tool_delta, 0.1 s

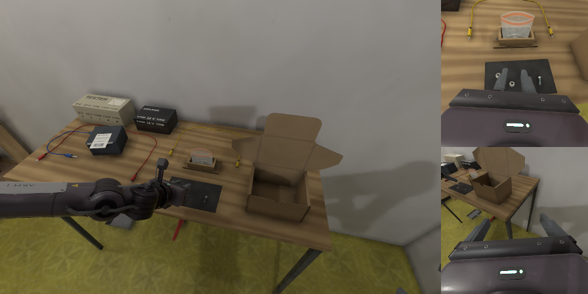R 412 473 95, -30 38 87, 94 -5 34, 110. L -127 557 389, 28 67 69, 93 -1 -37, 28. Base. Head 13 44. Camera 617, 0 70 72, 100 0 0

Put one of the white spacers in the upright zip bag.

R500501500500500500500 L480497492499513502500 B500500500
